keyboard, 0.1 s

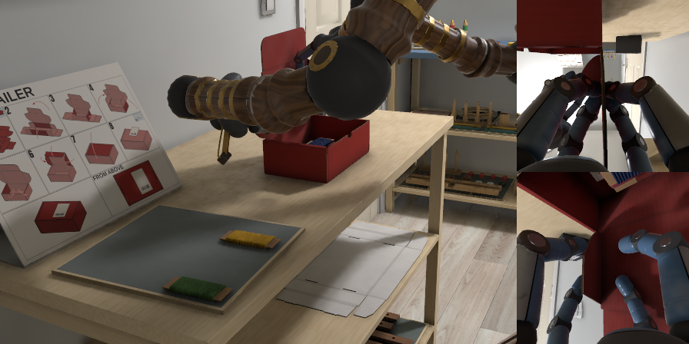R 133 317 1486, -30 71 64, -85 -50 15, 66, tips 0 -43 179, 43 -1 179, -1 43 179, -42 0 179. L -1 340 1371, 48 31 82, -72 67 17, 2, tips 0 11 176, 11 -1 176, 1 -11 176, -10 1 177. Base. Camera 485, -2 33 94, 100 5 0

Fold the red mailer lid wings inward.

R> d2 w2 q3 z2 middle 2 -1 -1 L> x2
